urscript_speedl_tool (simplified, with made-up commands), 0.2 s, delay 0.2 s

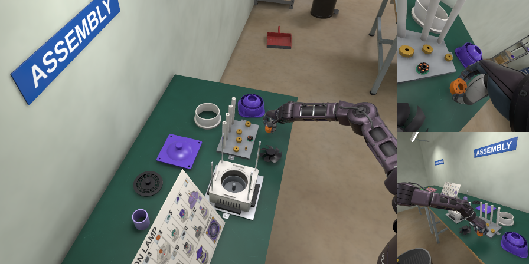R 275 1064 974, 0 100 0, -32 0 95, 31, tips 12 16 105, 20 60 106, 6 60 106, -8 35 48, -18 35 43. Base. Camera 1124, -3 74 67, 100 3 0

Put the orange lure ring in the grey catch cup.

speedl(in_tool([0.061, -0.056, -0.205, -0.02, 0.01, -0.27]), a=5)
rq_move(203)
set_thumb([0.000, 0.000, 0.000])
set_index([0.000, 0.000, 0.000])
set_middle([0.000, 0.000, 0.000])
set_ring([0.000, 0.000, 0.000])
set_little([0.000, 0.000, 0.000])
set_base([0.000, 0.000, 0.00])
